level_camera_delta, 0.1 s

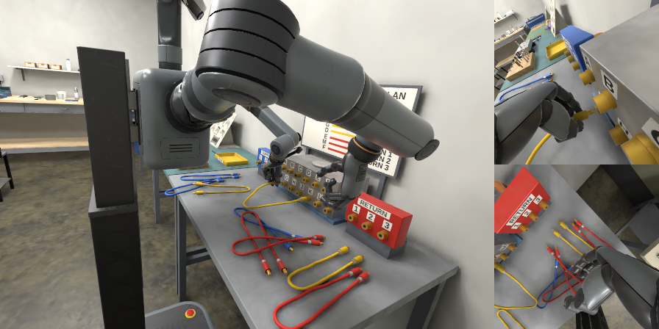R 219 224 575, -48 49 73, 27 87 -42, 47, tips 17 15 124, 26 78 125, 6 79 124, -13 40 67. L 162 401 1021, 24 97 1, 48 -11 -87, 7, tips 16 -37 122, 25 -62 124, 6 -58 124, -14 -43 57. Base. Camera 1279, 2 30 95, 100 -8 0

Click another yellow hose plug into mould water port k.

R499500500500500500501t500500500i500499500r500500500 L481499490500500500493t504481493i499514496m500510496r500500499 B500500500
